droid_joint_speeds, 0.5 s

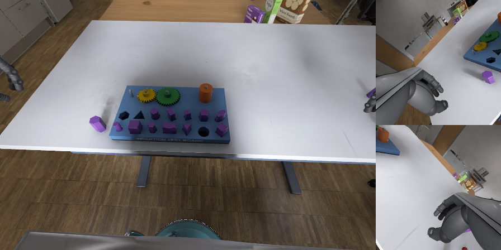R joints 105 99 -91 109 91 -55 -1, 458 -483 96, 0 0 -100, 98 20 0, 30, tips 15 24 124, 22 69 126, 4 70 125. L joints 97 101 -71 122 88 -66 18, 435 437 160, 0 0 -100, -99 11 0, 20, tips 15 -29 124, 21 -64 125, 4 -65 126. Torso joints 207. Camera 182 3 427, 55 3 -83, 5 -100 0

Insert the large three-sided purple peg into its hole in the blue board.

[-0.08, 0.00, 0.01, -0.38, -0.25, 0.05, 0.38, 0.69, 0.000, 0.000, 0.000, 0.000, 0.000, 0.000, 0.000, 0.000, 0.000, 0.00, 0.00, 0.00, 0.00, 0.00, 0.00, 0.00, 0.79, 0.000, 0.000, 0.000, 0.000, 0.000, 0.000, 0.000, 0.000, 0.000, -0.001]
